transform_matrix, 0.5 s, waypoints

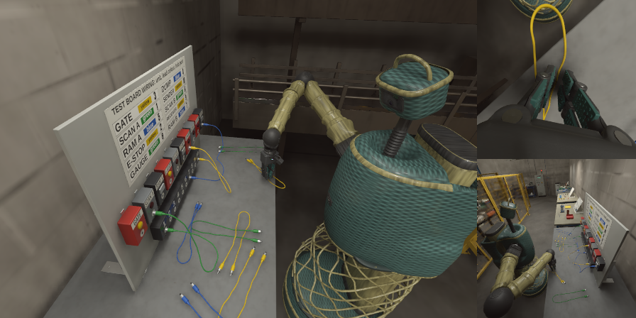R 458 -249 30, 0 0 -100, 85 53 0, 17. Base. Camera 539 746 831, 6 -81 -58, -100 -10 2
matrix: -0.527 0.850 -0.003 0.458 0.850 0.527 0.000 -0.249 0.002 -0.003 -1.000 0.030; gripper: 0.017
base: 0.000 0.000 0.000

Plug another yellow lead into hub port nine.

matrix: -0.529 0.849 -0.001 0.458 0.849 0.529 0.001 -0.249 0.002 0.000 -1.000 0.016
